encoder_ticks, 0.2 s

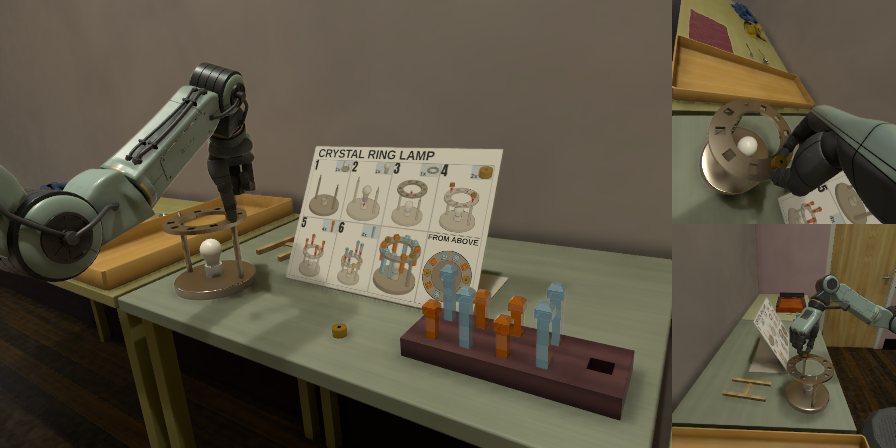R joints -21 39 82 22 -90 -33, 681 335 160, 0 0 -100, 50 87 0, 9, tips 19 36 148, 21 74 149, 9 54 84, -13 50 75. Torso joints 630. Base. Camera 297 -530 397, 56 77 -29, 79 -61 -9
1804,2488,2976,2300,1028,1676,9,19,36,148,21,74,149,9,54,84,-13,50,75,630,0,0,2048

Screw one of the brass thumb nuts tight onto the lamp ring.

1803,2488,2977,2299,1026,1677,15,19,32,149,22,79,149,9,54,83,-13,50,75,630,0,0,2048
